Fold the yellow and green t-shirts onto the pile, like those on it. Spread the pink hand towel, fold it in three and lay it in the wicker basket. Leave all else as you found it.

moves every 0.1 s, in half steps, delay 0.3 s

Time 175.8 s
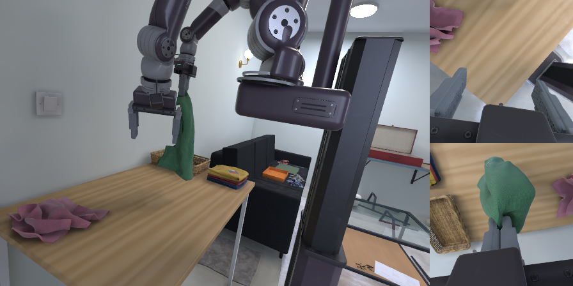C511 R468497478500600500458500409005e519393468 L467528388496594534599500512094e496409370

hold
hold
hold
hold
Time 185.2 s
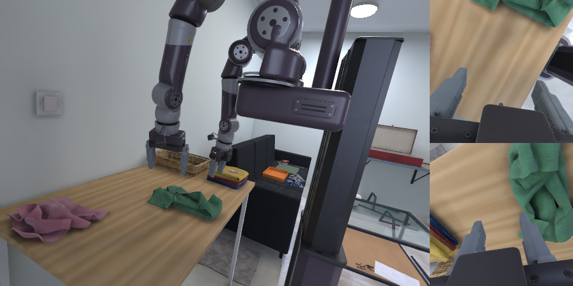C511 R515576474492598519436510424050e520450462 L474556407504597525599500486094e489432386

R532496522507526488500e499500510
R535496517503528488500e499500512
R535496511501530488500e501500514
R534496504497530488500e501500514
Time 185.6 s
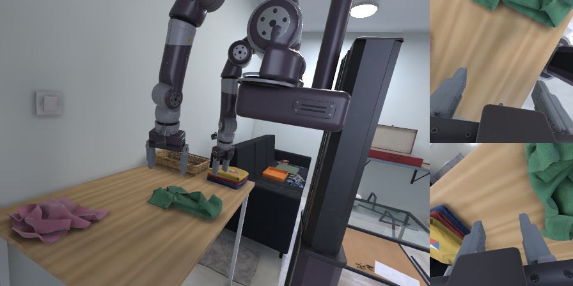C511 R521575479504597525425519436050e520450464 L474556407504597525599500486094e489432386

R532498496495532488500
R529498490493534489500
R523498486491534491500
R515498481488532495500
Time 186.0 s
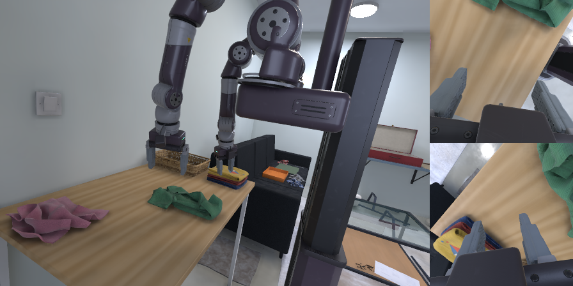C511 R527575481517596521415525453050e520450467 L474555407504597525599500486094e489432386

R510500479488532497500
R504500478488534501500
R496500478488534503500
R487500479488532505500
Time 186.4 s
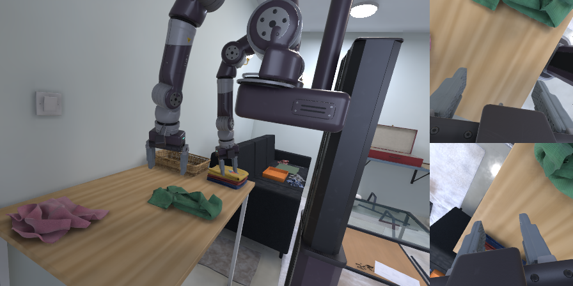C511 R530575477525597508407526473050e514450472 L474556407504597525599500486094e489432386

R481502483487530507500e484500527
R475502488489530511500e486500529
R472500494493528512500
R470500500495528512500e467502534
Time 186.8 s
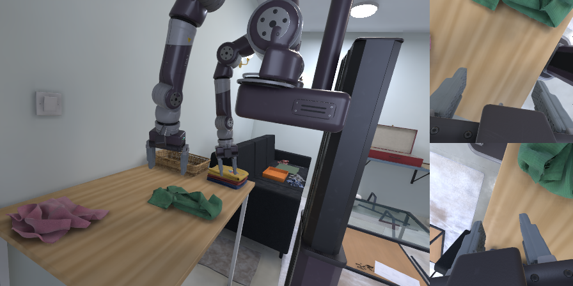C511 R528575473522597494403521493050e510450477 L474555407504597525599500486094e489432386

R472500502495528512500e627502467 Le498500500
R471500508497526512500
R475498516503526510500e639498460
R482496531507530509500e614500472
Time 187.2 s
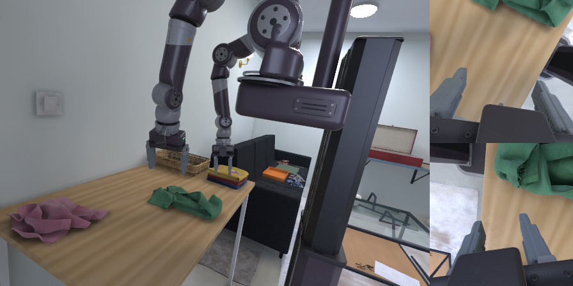C511 R521576471512598485401513511050e506450482 L474555407504597525599500486094e488432386

R483496539511532509500e585500486
R483498537509528509500e546500497
R484500521504520506500e512500505
R485500513502512504500e502500506
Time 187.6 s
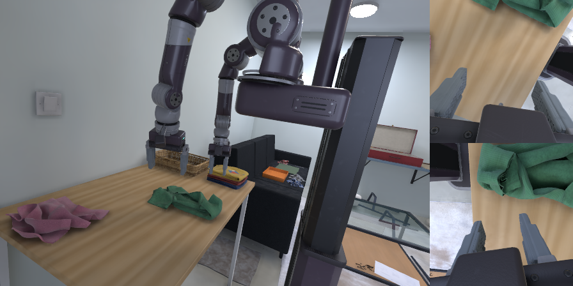C511 R516576474502599485404506526050e523450479 L474555407504597525599500486094e489432386

R487498509504510504500e502498504
R493498508504508504500
R498498504
R500498502500502502500
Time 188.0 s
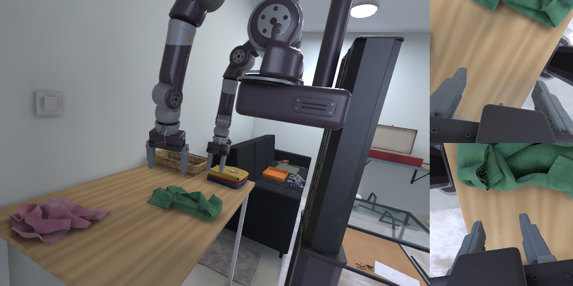C511 R512576478496599487407501537050e524450480 L473556407504597525599500486094e488432386

hold
hold
hold
hold
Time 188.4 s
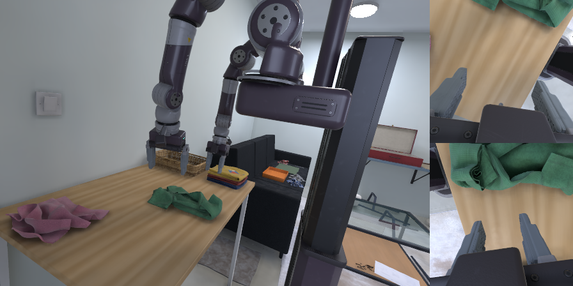C511 R512576478495599488408500539050e525450480 L474555407504597525599500486094e488432386

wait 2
R502498498
R502498496
R502498496
hold
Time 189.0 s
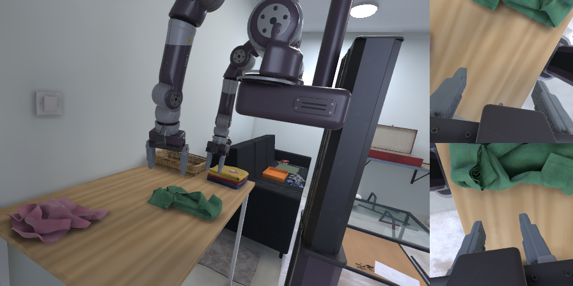C511 R512576478495599488408500539050e525450480 L474555407504597525599500486094e488432386

R502498498
hold
L508504507500502500500
L524522528498508502500
L539538549494514504500e514534551
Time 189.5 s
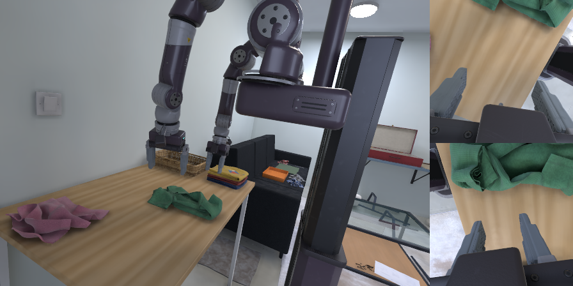C511 R512575478495599488408500539050e525450479 L474555407504597525599500486094e488432386

L548544558492518503500
L550546560492520501500
L548546560494518502500
L548546560494518504500
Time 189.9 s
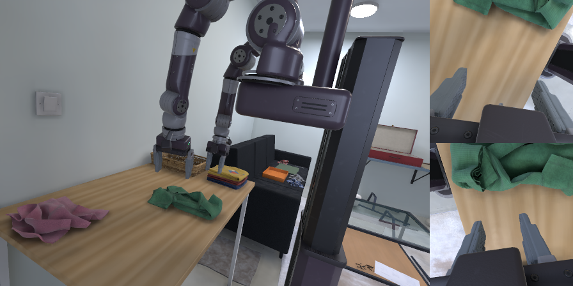C511 R512575478495599488408500539050e525450479 L480562415504598521597500478094e491438395

L548544558494518504500
L544540551496516502500
L526522530498510502500
L509506511
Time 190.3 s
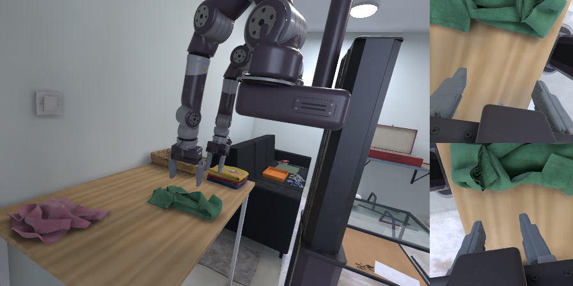C511 R512575478495599488408500539050e525450479 L489572428505599514594500465094e497447409

hold
hold
hold
hold
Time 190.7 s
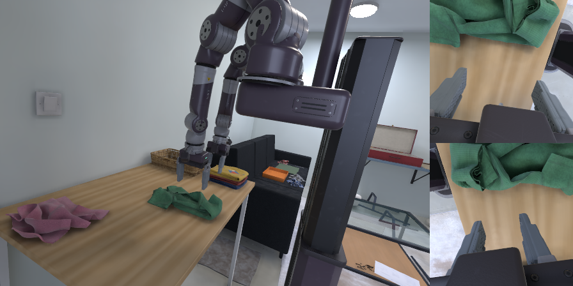C511 R512576478495599488408500539050e525450479 L492575432505599513592501461094e499450413

L500498500
hold
L500498498
hold
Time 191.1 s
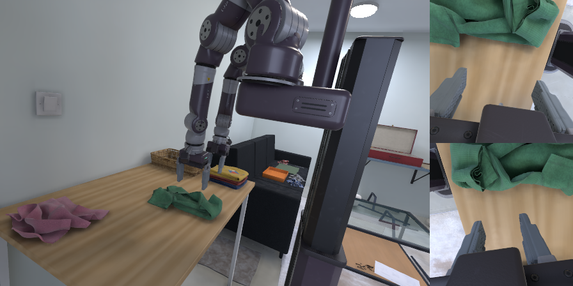C511 R512575478495599488408500539050e525450479 L492575432505599513592501461094e499450413

hold
R500510494508496497510 L474506500500488500495
R499522490514492495500 L448512504500474500500
R497530486517488493500 L433514505500468500495
R491528487517488493500 L433514507500468500500
R468526494512486497500 L433514507500468500495
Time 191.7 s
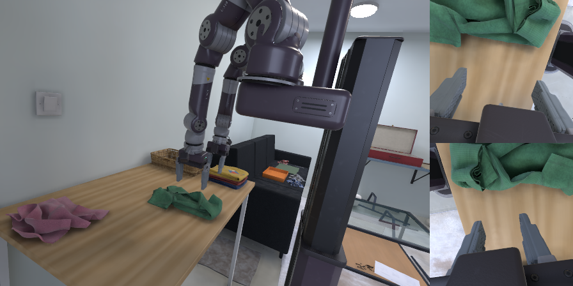C511 R512577477496600491407500537060e523452477 L489576432504599513594501466089e494452413

R442522500504482498500 L435514505500468500500
R429522505500480500500 L435514505500468502495
R425522505500482500500 L433514507500468502500
R424518501500482502500 L435514507500468502495
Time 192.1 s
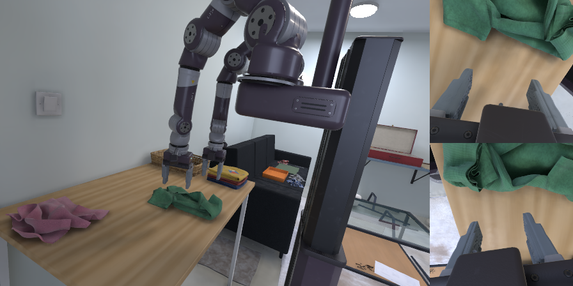C511 R507583476500600501404500528060e513457473 L474580434502599514599500489079e484455415

R426514497500484502500 L439512506502470502500
R440510496500488502500 L454508505502476500495
R458506495500492502500 L468504502500484500500
R468502498500494502500 L476504502500488502495
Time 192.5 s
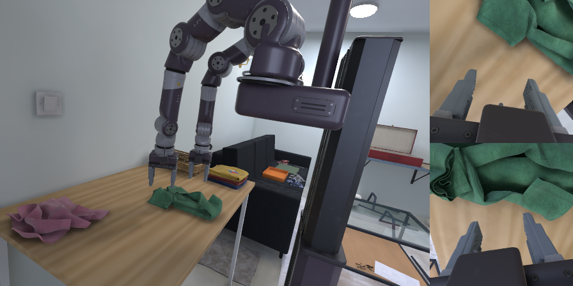C511 R492588476501600500401501515060e498461473 L461583435498599514599500512069e475459416

R472502498500494502500 L480504503500488502500
R472504498500494502500 L480504503500488500495
R478504496500494502500 L484502501500492500500
L492500499500496500495
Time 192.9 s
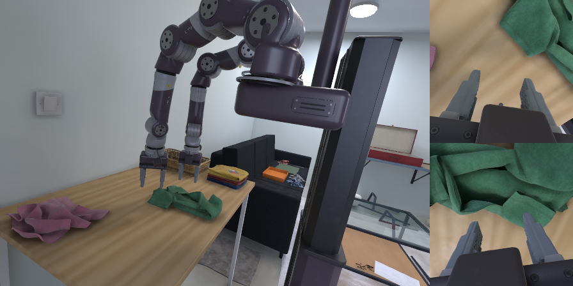C511 R483590476501600500400501509060e491463473 L453585436497599514597500524059e470460417

hold
R500496500 L502498498500500502495
hold
L502498498500500500496
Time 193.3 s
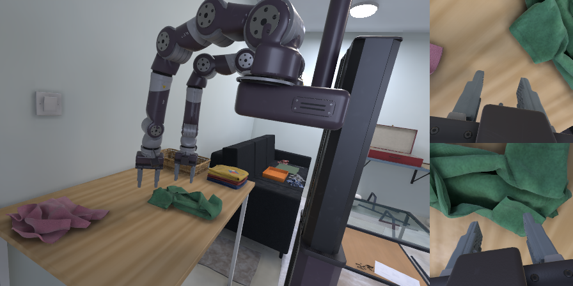C511 R480591475500600500400500505060e489464472 L450585436496599513596500529049e468461418

hold
hold
L504498498
hold
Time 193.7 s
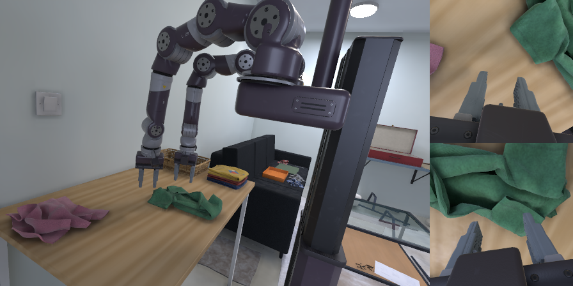C511 R479590475500600500400500505060e489464473 L450585436496599513596500529040e468461418

hold
R506498500 L506498498
R506498502
L506498498
hold
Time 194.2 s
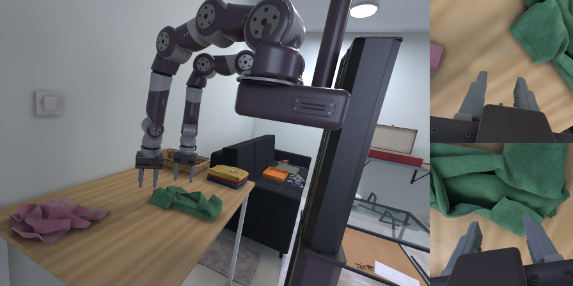C511 R479590475500600500400500505060e489464473 L450585436496599513596500529040e468461418

hold
hold
hold
hold
